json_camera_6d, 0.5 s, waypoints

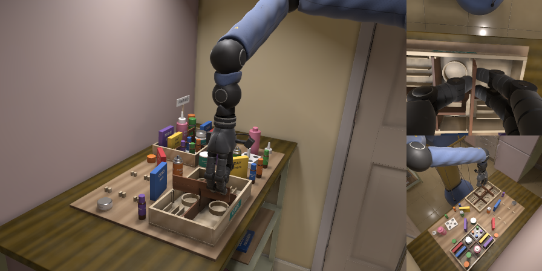R 49 144 916, -5 96 28, -44 23 -87, 0, tips 0 -12 175, 15 9 177, -15 9 178. Base. Camera 568, 5 -94 -34
{"arm": {"position": [0.049, 0.144, 0.916], "rotation": [0.898, 0.165, -0.408, -0.437, 0.226, -0.870], "gripper": 0.000, "thumb": [0.000, -0.012, 0.175], "index": [0.015, 0.009, 0.177], "middle": [-0.015, 0.009, 0.178]}, "base": [0.000, 0.000, 0.000]}

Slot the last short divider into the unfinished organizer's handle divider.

{"arm": {"position": [0.049, 0.147, 0.918], "rotation": [0.898, 0.173, -0.406, -0.438, 0.238, -0.867], "gripper": 0.000, "thumb": [0.000, 0.021, 0.155], "index": [0.015, -0.017, 0.163], "middle": [-0.015, -0.021, 0.162]}, "base": [0.000, 0.000, 0.000]}
